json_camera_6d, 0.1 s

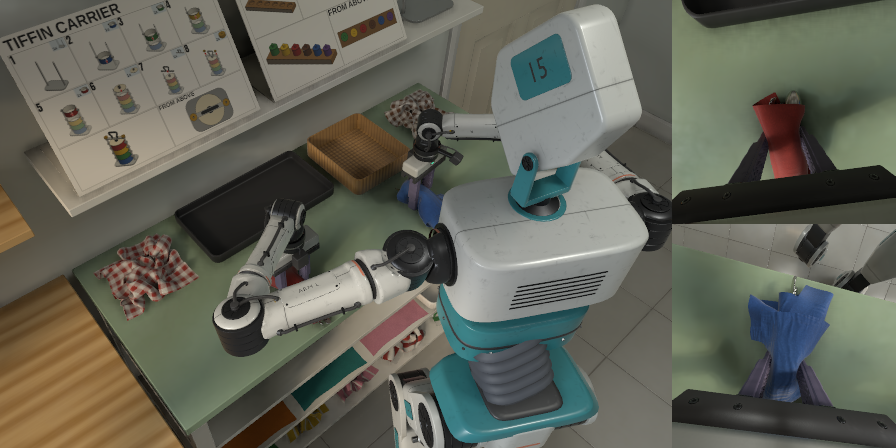R 228 -66 1618, 0 67 74, -69 53 -49, 42. L -101 153 1414, 0 67 74, 76 -48 44, 53. Base. Camera 1942, 0 -67 -74
{"right": {"position": [0.228, -0.066, 1.618], "rotation": [0.723, 0.511, -0.464, -0.691, 0.532, -0.490], "gripper": 0.042}, "left": {"position": [-0.101, 0.153, 1.414], "rotation": [-0.654, -0.561, 0.507, 0.756, -0.484, 0.440], "gripper": 0.053}, "base": [0.000, 0.000, 0.000]}

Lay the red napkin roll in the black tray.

{"right": {"position": [0.229, -0.066, 1.619], "rotation": [0.724, 0.510, -0.464, -0.690, 0.533, -0.491], "gripper": 0.037}, "left": {"position": [-0.103, 0.154, 1.413], "rotation": [-0.654, -0.561, 0.508, 0.756, -0.483, 0.442], "gripper": 0.043}, "base": [0.000, 0.000, 0.000]}
